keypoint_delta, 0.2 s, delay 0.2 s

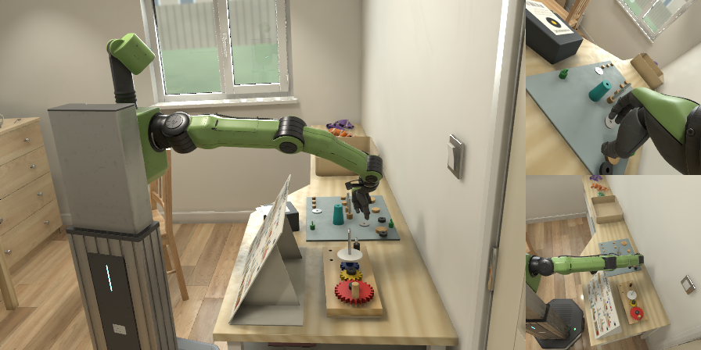R 307 646 1419, 15 99 3, -16 0 99, 44, tips 15 18 124, 24 76 125, 7 77 125, -10 40 66. Base. Camera 737, -2 32 95, 100 6 0

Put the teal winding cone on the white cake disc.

R476482578476504494469503502t500500500i500500500m500500500r500500499 B500500500
